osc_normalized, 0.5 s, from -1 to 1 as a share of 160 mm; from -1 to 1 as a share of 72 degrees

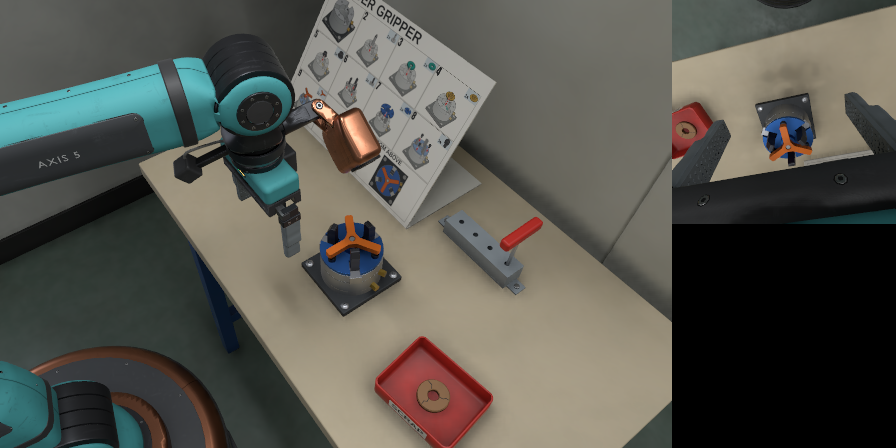R 456 -27 226, 0 0 -100, -17 99 0, 110. Camera 324 -507 840, 27 55 -79, 90 -44 0

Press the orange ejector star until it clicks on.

done
